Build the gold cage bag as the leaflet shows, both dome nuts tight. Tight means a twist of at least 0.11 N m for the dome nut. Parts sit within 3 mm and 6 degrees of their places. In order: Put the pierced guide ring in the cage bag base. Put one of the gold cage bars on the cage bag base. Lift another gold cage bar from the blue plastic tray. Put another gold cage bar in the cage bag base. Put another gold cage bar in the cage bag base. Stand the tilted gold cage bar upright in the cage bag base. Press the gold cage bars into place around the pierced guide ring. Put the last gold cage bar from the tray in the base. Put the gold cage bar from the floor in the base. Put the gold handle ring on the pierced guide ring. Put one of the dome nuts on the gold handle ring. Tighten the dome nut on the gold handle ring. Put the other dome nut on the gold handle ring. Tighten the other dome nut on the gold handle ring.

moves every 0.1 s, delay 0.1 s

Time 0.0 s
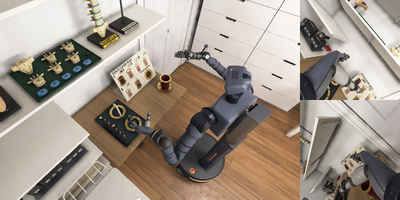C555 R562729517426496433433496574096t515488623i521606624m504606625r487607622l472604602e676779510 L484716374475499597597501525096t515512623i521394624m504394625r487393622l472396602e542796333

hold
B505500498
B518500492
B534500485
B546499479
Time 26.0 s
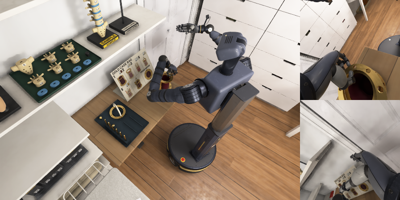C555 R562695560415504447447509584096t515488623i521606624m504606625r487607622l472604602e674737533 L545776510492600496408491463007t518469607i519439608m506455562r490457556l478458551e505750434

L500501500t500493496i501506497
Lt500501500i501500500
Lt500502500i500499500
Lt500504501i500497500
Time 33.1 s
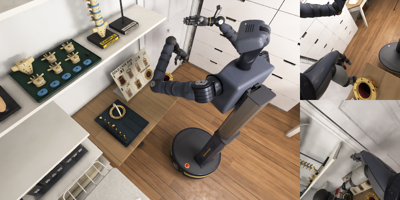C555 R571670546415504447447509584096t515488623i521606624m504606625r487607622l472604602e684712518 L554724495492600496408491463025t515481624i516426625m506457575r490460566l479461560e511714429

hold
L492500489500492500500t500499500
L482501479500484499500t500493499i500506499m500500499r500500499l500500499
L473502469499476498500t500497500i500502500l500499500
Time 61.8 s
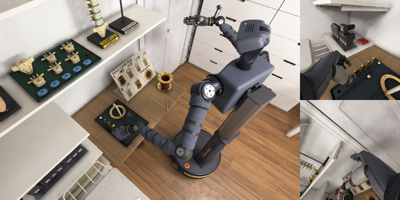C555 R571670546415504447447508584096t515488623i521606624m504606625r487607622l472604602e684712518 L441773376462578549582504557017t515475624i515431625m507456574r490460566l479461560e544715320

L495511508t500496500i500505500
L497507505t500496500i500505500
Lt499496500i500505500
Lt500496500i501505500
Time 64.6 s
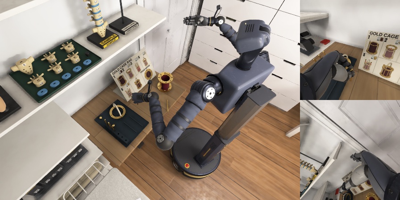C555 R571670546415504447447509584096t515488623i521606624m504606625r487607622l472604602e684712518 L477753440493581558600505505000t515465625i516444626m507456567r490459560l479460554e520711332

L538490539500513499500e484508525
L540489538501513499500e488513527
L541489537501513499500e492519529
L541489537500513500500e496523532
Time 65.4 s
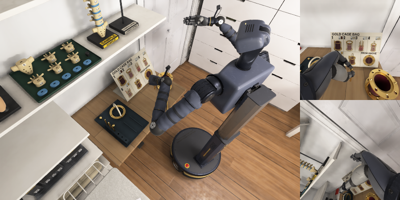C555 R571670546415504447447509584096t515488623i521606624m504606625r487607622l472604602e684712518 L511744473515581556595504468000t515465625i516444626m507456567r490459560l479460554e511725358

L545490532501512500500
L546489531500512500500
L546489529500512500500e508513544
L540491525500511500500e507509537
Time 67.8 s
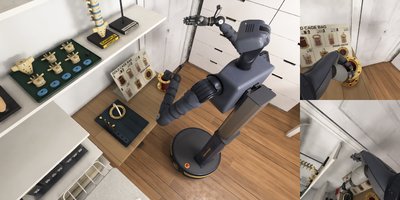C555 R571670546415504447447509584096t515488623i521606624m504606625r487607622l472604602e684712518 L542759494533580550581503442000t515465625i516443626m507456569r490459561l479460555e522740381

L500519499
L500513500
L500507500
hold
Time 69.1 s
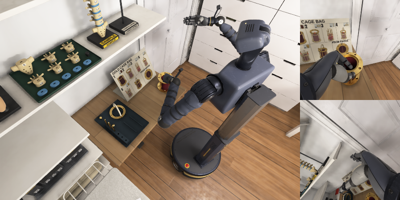C555 R571670546415504447447509584096t515488623i521606624m504606625r487607622l472604602e684712518 L542767494533580550581503442006t515469625i515440626m507456570r490459562l478460556e524742378

Lt500507500i500491499l500500502
Lm499500502r500500502
Lm499500502r500500502
hold
Lr500501502l501501501
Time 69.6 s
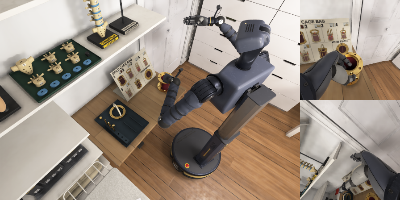C555 R571670546415504447447509584096t515488623i521606624m504606625r487607622l472604602e684712518 L542767494533580550581503442019t515477625i515429625m506456573r490459565l478460558e524742378

L497496497500499500500m500500501
L493488492500497500500
L482485481500494500500
L469488468500490500500e487485469
L460491458500487500500e485478458
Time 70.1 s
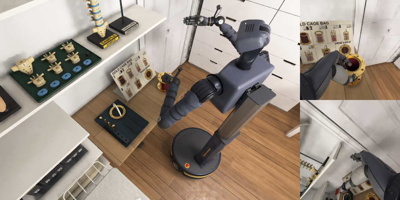C555 R571670546415504447447509584096t515488623i521606624m504606625r487607622l472604602e684712518 L538763490531580552584503446019t515477625i515429625m506456574r491460566l479461559e523740374

L456492455500486500500
L456493454500487500500
L456495455500487500500
L456497455500486500500e490461458
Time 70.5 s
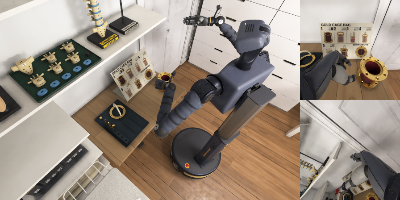C555 R571670546416504447447508584096t515488623i521606624m504606625r487607622l472604602e684712518 L520759471520580557593503463019t515477625i515429625m506456574r491460566l479461559e518729355

L456498455500485500500e493459462
L456499455500485501500e497460465
L455500455500485501500e501462468
L455501454500485500500e507468471
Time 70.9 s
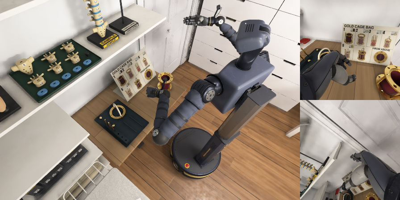C555 R571670546416504447447508584096t515488623i521606624m504606625r487607622l472604602e684712518 L501758451508580560599503483019t515477625i515429625m506456574r491460566l479461559e515712338

L455501454500485500500e516478472
L456501454500485501500e522488474
L455501454500485501500e530502477
L455501454500484500500e536516481
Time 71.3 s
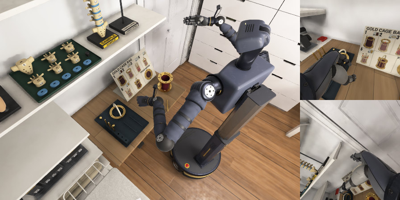C555 R571670546415504447447508584096t515488623i521606624m504606625r487607622l472604602e684712518 L483758432495579561600503504019t515477625i515429625m506456574r491460566l479461559e521701326

L455502454500484500500e537524488
L456505455500484501500e529522494
L457509456500485501500
L457514457500486500500
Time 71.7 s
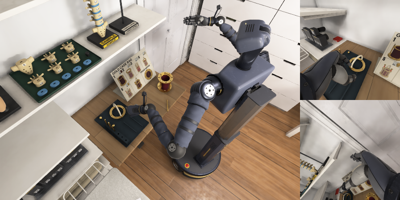C555 R571670546415504447447508584096t515488623i521606624m504606625r487607622l472604602e684712518 L463759412481579558596503527019t515477625i515429625m506456574r491460566l479461559e535708321

L457517457500486500500e503507502
L459518458500486501500e499508505
L460518460500486501500e496509507
L466516466500488500500e495508508
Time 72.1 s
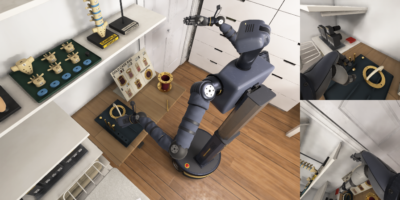C555 R571670546415504447447509584096t515488623i521606624m504606625r487607622l472604602e684712518 L445766393470579554589503545019t515477625i515429625m506456574r491460566l479461559e537711321

L476512476500491500500e495506507
L486507486499495501500
L494503494
L499500498500499500500
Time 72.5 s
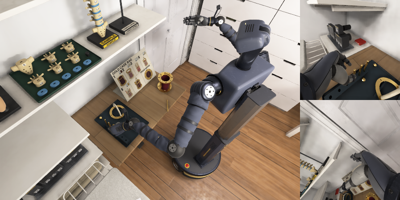C555 R571670546415504447447509584096t515488623i521606624m504606625r487607622l472604602e684712518 L434771381463579549582503557019t515477625i515429625m506456574r491460566l479461559e535714324

hold
hold
L498506504t500493500i499505500
L496511508
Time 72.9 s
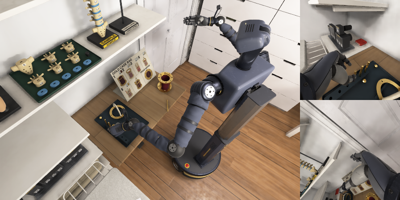C555 R571670546415504447447509584096t515488623i521606624m504606625r487607622l472604602e684712518 L434771381462579549582503557019t515477625i515429625m506456574r491460566l479461559e535714324

L495512509t500493500i500505500
L496511508500500501500t500494500i500506500
L498507504t500494500i501506500
Lt500494500i501506500
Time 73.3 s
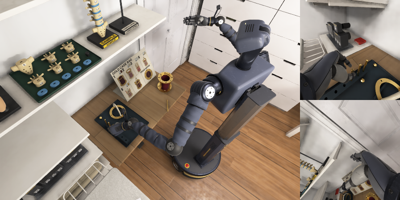C555 R571670546415504447447509584096t515488623i521606624m504606625r487607622l472604602e684712518 L432776384462578549582504557009t515469625i515435626m506456574r491460566l479461559e533718328

Lt500494500i501506500
L500500500t500494499i500506500
Lt500496499i500503499
Lt501494498i501506498m500500499r500500499l500500499
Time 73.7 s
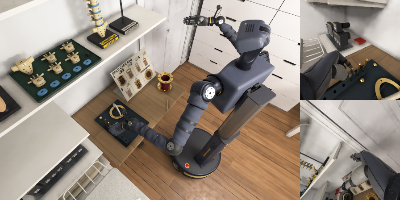C555 R571670546415504447447508584096t515488623i521606624m504606625r487607622l472604602e684712518 L432776384462578549582504557000t515463625i516441626m506456574r491460566l479461559e533719329

Lm500500497r500500497l500500498
L500498500l500500497
L499488501499500499500m500500497r500500497
L499477504498501498500m500500497r500500497l500499498e490482493
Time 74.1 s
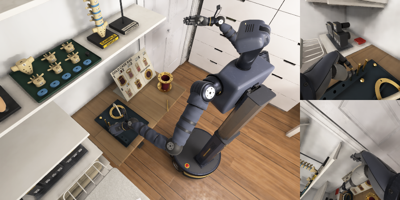C555 R571670546415504447447509584096t515488623i521606624m504606625r487607622l472604602e684712518 L432776384462578549582504557000t515462625i516441626m506456572r491460564l479461557e533719329

L504473512497503499500e489480493
L512476520497505499500t500494498m500500497r499499498l500499498e492484495
L521481530499508499500e496491497
L528487539500511500500e497495499
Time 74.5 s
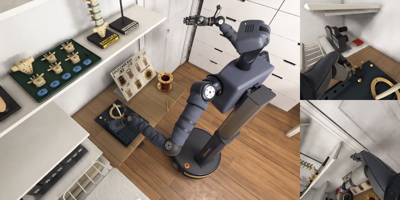C555 R571670546415504447447509584096t515488623i521606624m504606625r487607622l472604602e684712518 L433767389465581548584504554000t515462625i516441626m506456569r490460561l478460555e529712326

L532489544500512500500e496497501
L533489545500513500500e494498503
L532489545500513500500e491498505
L532490544500513500500e489497507
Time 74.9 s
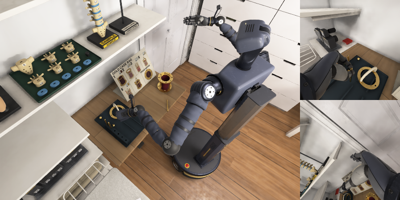C555 R571670546415504447447508584096t515488623i521606624m504606625r487607622l472604602e684712518 L446761407474581553592504539000t515462625i516441626m506456568r490459560l478460554e528711326

L532490544500513500500e486497509
L533490544501513499500e484497512
L533489545501513499500e481497515
L532489545500513500500e480497518
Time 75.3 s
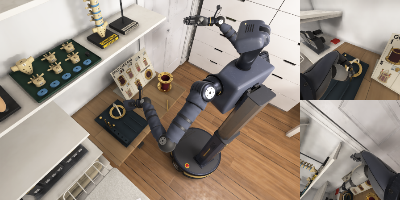C555 R571670546415504447447509584096t515488623i521606624m504606625r487607622l472604602e684712518 L460757427484581556598504521000t515462625i516441626m506456568r490459560l478460554e522710330

L532489545500513500500e480500521
L532489545500513500500e481503524
L532490544500513499500e484509527
L532489545500513499500e488515530
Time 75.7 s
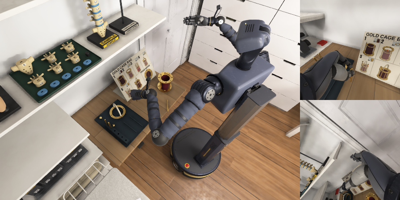C555 R571670546415504447447509584096t515488623i521606624m504606625r487607622l472604602e684712518 L474753446495581558600505503000t515462625i516441626m506456568r490459560l478460554e513710339

L533489545501513500500e492519533
L533489545501513500500
L533489544500513500500
L533489545500513500500
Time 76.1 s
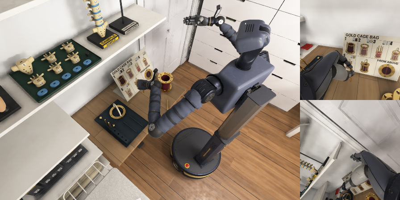C555 R571670546415504447447509584096t515488623i521606624m504606625r487607622l472604602e684712518 L487748466506581558599504484000t515462625i516441626m506456568r490459560l478460554e509718353

L532489545501513500500t502495498r500499499
L532489545501513499500
L532489545500512499500e500511546
L533489545500512500500e501508548
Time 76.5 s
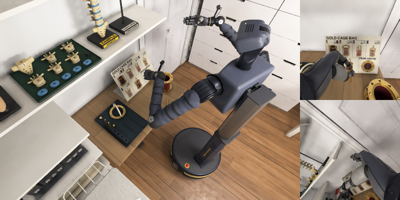C555 R571670546415504447447509584096t515488623i521606624m504606625r487607622l472604602e684712518 L501744486517581556594504466000t515462624i516442626m506456568r490459560l478460554e509727372

L533489545500513500500
L532490543500513500500
L527491538501511500500
L522493530501508500500
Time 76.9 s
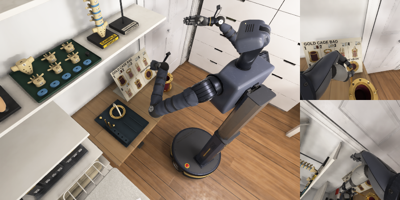C555 R571670546415504447447509584096t515488623i521606624m504606625r487607622l472604602e684712518 L515739505527581552586504449000t515463624i516442626m506456568r490459560l478460554e509730392

L513499517500505500500
L504505505
L500508499
L499508499
